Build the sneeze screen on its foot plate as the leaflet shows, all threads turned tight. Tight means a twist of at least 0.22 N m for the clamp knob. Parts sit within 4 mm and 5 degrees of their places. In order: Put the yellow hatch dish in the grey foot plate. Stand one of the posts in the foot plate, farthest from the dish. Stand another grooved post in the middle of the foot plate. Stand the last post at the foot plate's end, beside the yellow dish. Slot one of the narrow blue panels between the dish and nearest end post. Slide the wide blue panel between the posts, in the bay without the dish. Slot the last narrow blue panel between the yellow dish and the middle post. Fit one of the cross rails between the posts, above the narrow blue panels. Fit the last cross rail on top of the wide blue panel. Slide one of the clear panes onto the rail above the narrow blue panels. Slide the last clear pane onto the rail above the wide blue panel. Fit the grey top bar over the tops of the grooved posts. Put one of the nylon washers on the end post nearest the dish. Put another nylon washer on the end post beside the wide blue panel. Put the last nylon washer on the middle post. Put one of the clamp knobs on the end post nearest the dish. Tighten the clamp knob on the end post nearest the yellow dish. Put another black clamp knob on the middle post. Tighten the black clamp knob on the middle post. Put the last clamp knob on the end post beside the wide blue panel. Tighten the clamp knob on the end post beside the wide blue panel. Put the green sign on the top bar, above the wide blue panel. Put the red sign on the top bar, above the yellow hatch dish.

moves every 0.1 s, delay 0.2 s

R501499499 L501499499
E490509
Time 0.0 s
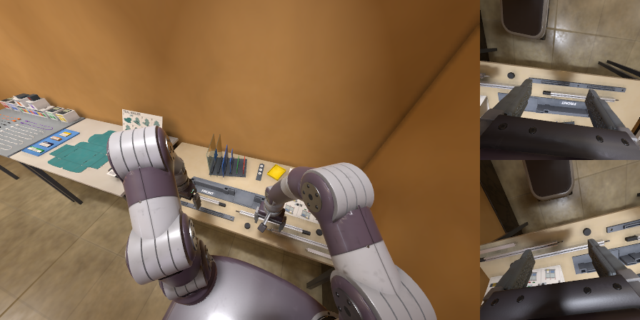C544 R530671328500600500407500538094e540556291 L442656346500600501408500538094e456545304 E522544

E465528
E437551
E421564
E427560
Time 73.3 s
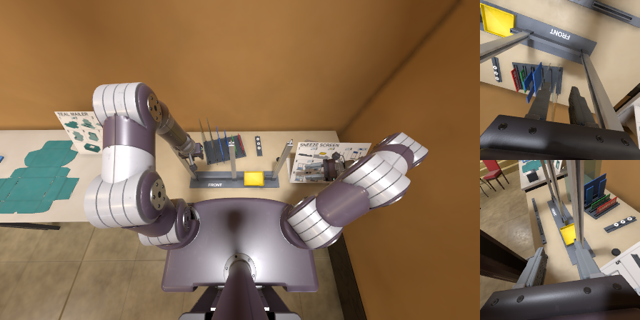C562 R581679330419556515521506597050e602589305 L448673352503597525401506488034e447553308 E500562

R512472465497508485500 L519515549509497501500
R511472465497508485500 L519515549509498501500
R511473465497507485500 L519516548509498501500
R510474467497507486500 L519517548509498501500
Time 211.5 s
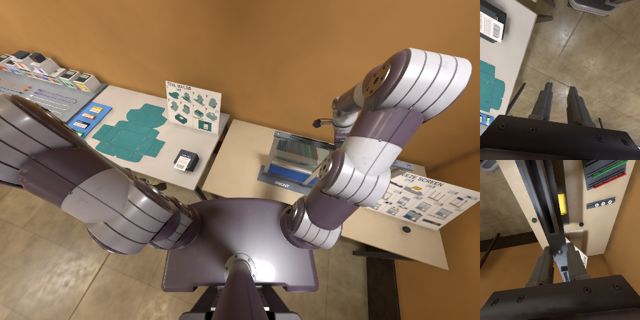C562 R604641341539591488532499595026e563538304 L402661294477597504500504400028e431539280 E500562

R500501499500500500500
hold
hold
hold
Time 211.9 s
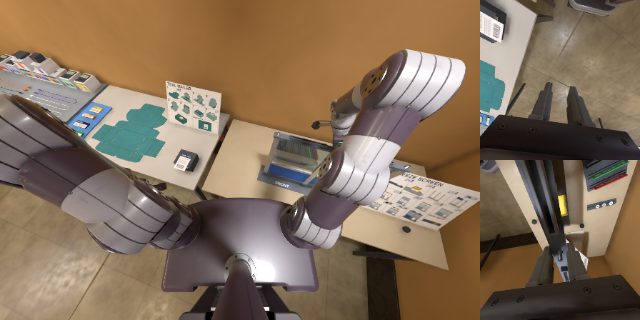C562 R604643341538592488532500595026e563539305 L402661294478597504500504400028e431539280 E500562

R500501499500500500524
hold
hold
hold
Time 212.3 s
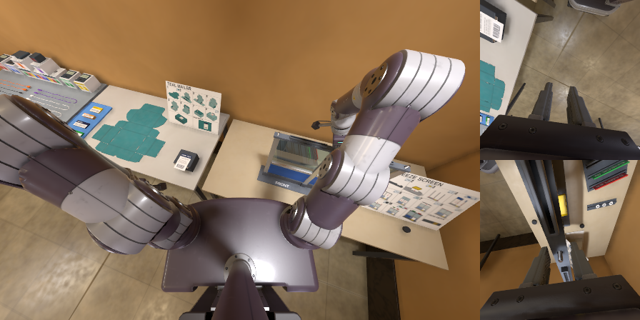C562 R604644341538592488532500595049e563539306 L402661294477597504500504400028e431539280 E500562

R500495499
R500487499
R500480499
R500475498500501500500
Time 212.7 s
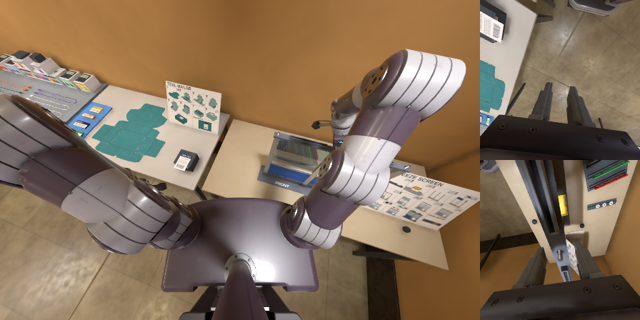C562 R604643341538592487532500595050e563539305 L402661294477597504500504400028e431539280 E500562

R500474498502503500494
R501478498504505501500
R502485497504506501500
R502492497505507501500
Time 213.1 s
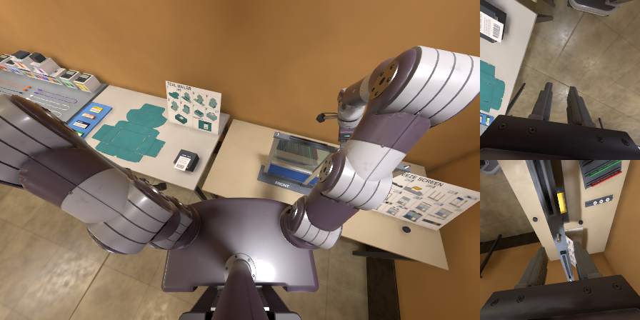C562 R604632340538592489534498594044e561535300 L402661294477597504500504400028e431539280 E500562

R502496498504506500500
hold
hold
hold
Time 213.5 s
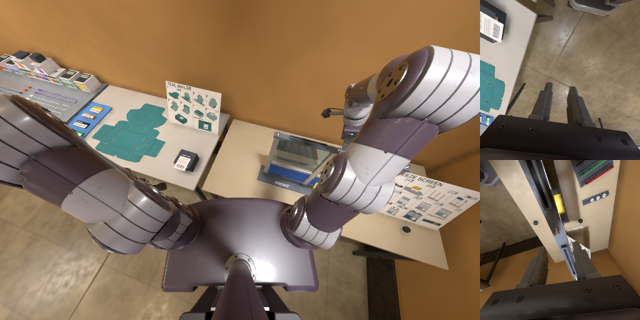C562 R605629340536593491543492590044e560533296 L402661294477597504500504400028e431539280 E500562

R499500499 B496499500
B485495501
B471491503
B458487504
B450485504
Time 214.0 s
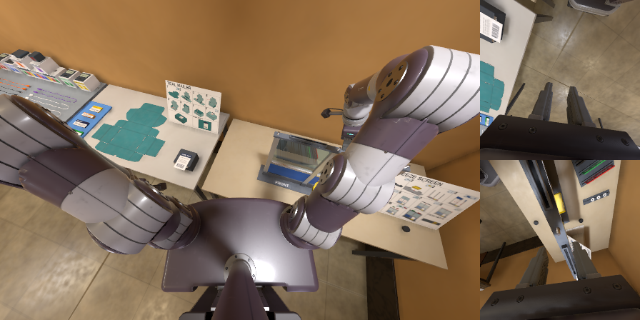C562 R605630339536593490542493590044e561533293 L402661293478597504500504400028e432539277 E500562

B449485504
B454486503
B464489503
B479494502
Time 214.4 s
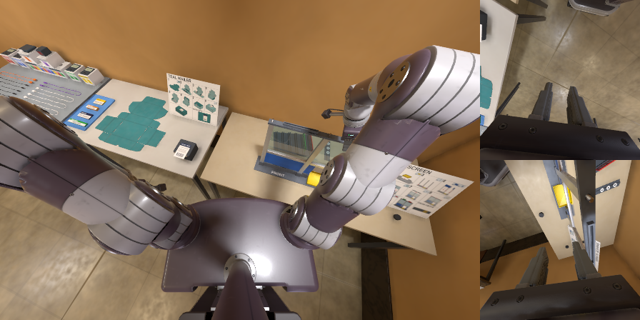C561 R605629339536593491543492590044e560533296 L401661294477597505500505400028e431539281 E500562

B494497501
B507495500
B517490500
B526483501
